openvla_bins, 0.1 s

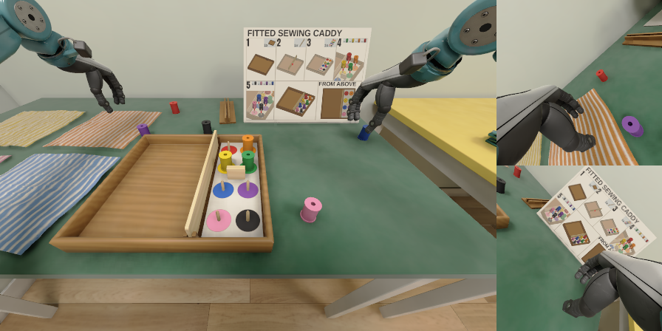R 281 -110 411, 0 74 67, -13 -66 73, 47, tips 15 16 125, 21 78 126, 4 78 125. L -396 -183 489, 0 74 67, 9 67 -74, 47, tips 15 -16 125, 21 -77 126, 4 -78 126. Base. Head 0 42. Camera 1071, 0 -75 -67

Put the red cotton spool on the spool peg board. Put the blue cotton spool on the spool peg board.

128 128 128 128 128 128 125 128 128 128 128 128 128 128 128 128 128 128 128 128 128 128 125 128 128 128 128 128 128 128 128 128 143 129 123 128 128
